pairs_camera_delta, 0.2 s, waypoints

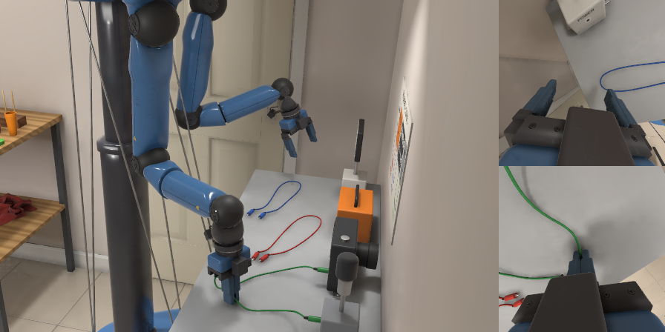R -43 311 1272, 3 94 34, -72 26 -65, 5. L 188 -70 1872, 35 83 43, -72 53 -45, 94. Base. Camera 812, 4 -92 -40

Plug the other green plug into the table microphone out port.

R: position x=+0 y=-1 z=+0 rotation rx=-0.2 ry=+0.0 rz=+0.0 grip=+20 | L: position x=+0 y=+0 z=+0 rotation rx=-0.7 ry=+0.1 rz=-0.3 | base forward=+0 left=+0 turn_left=+0.0
